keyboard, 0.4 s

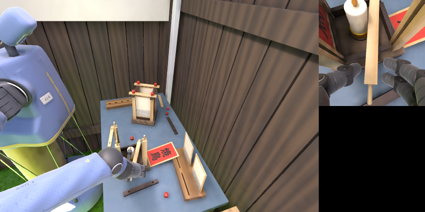R -102 770 463, 4 87 50, 100 0 -8, 38, tips 0 -31 177, 15 30 178, -15 30 178. Base. Camera 1626, 3 60 80, 100 -5 0

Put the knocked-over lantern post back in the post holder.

> x16 thumb 0 7 0 index 0 -6 0 middle 0 -6 0
